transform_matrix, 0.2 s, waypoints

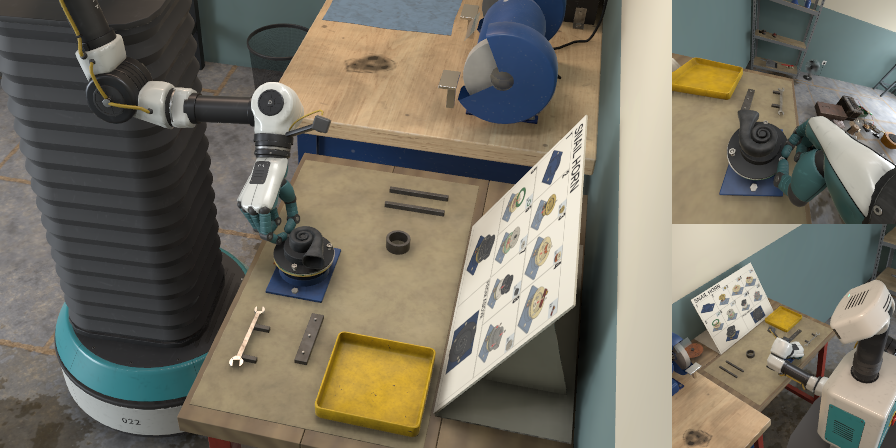R 449 -412 45, 34 -14 -93, -38 -92 0, 0, tips 17 36 106, 19 54 109, 6 44 67, -10 41 60, -21 40 54. Base. Camera 726 -1465 1010, -14 75 -65, 98 18 0
matrix: 0.860 -0.381 0.338 0.449 -0.355 -0.924 -0.141 -0.412 0.366 0.001 -0.930 0.045; gripper: 0.000; thumb: 0.017 0.036 0.106; index: 0.019 0.054 0.109; middle: 0.006 0.044 0.067; ring: -0.010 0.041 0.060; little: -0.021 0.040 0.054
base: 0.000 0.000 0.000

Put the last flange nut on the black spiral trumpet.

matrix: 0.861 -0.381 0.338 0.449 -0.354 -0.925 -0.141 -0.412 0.366 0.001 -0.931 0.044; thumb: 0.018 0.036 0.106; index: 0.019 0.054 0.108
